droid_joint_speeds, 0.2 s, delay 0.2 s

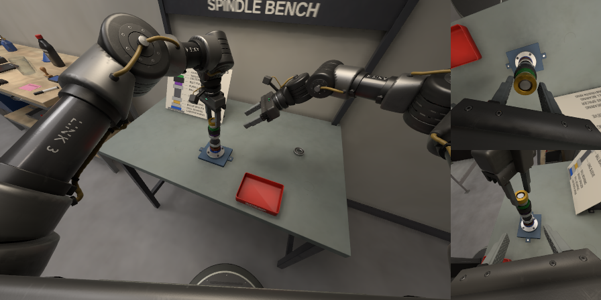R joints 99 28 -107 78 -31 33 -106, 649 -63 239, 6 76 -64, 100 -9 0, 72. L joints 110 -10 -137 47 -64 48 99, 663 74 217, 0 0 -100, 77 64 0, 51. Torso joints 749. Camera 129 3 624, 67 3 -74, 4 -100 0

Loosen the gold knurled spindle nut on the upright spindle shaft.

[0.01, 0.00, 0.00, 0.00, -0.01, 0.01, 0.00, 0.35, 0.00, -0.01, 0.01, -0.01, -0.03, 0.00, -2.13, 0.54, -0.006]
